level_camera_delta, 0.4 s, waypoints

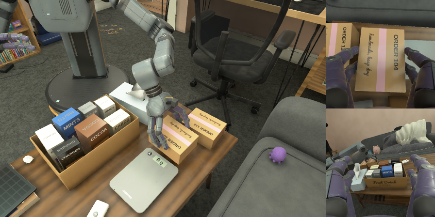R -552 412 683, 86 7 -51, -51 22 -83, 151, tips 22 -87 176, 22 87 176, -22 87 176, -22 -87 176. L 52 649 528, 40 85 -35, -65 0 -76, 114, tips 22 70 177, 22 -63 177, -22 -64 177, -22 68 176. Camera 755, 1 70 72, 100 -2 0

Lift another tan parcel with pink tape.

R500500500 L502525502499498499485t500494501i500513501m500515501r500482501
